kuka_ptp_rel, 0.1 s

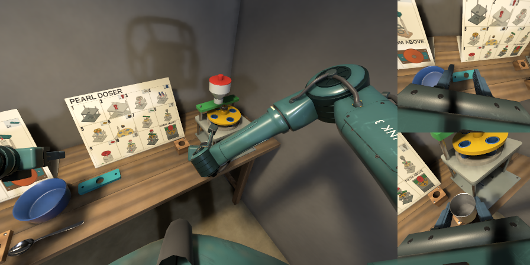R joints 94 14 -129 105 -149 75 126, 528 -79 121, 77 -13 -62, -16 -99 1, 49. L joints 59 92 -72 129 -134 49 57, 453 385 223, 71 4 -71, 5 -100 -1, 44. Torso joints 449. Base. Camera 113 -8 583, 74 -7 -67, -10 -99 0

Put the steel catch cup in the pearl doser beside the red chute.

R: PTP_REL {A1 1.34, A2 3.27, A3 -1.21, A4 1.45, A5 -2.25, A6 -5.07, A7 -2.31}
R: GRIP(38.1)
L: PTP_REL {A1 -0.07, A2 -0.04, A3 -0.15, A4 -0.04, A5 -0.24, A6 -0.11, A7 0.15}
SET_torso({t1 1.1})
